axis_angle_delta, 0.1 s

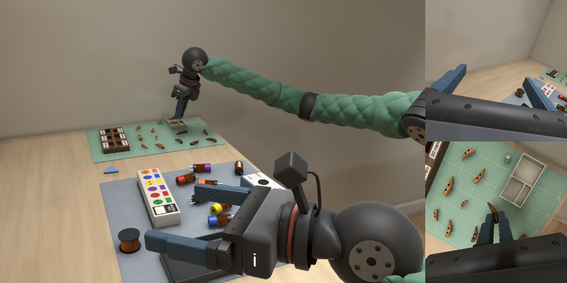R 482 -925 75, 18 -28 -95, -84 -53 0, 11. L 868 -85 242, 60 -80 -7, -80 -60 -2, 110. Camera 1032 270 490, -46 -81 -37, -87 50 0

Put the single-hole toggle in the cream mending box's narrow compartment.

right position: -0.7 -1.1 0.0; rotation: 0.14 0.12 -0.98 9.1; gripper: 0.7
left position: 0.0 0.0 0.0; rotation: -0.76 -0.65 -0.04 0.1
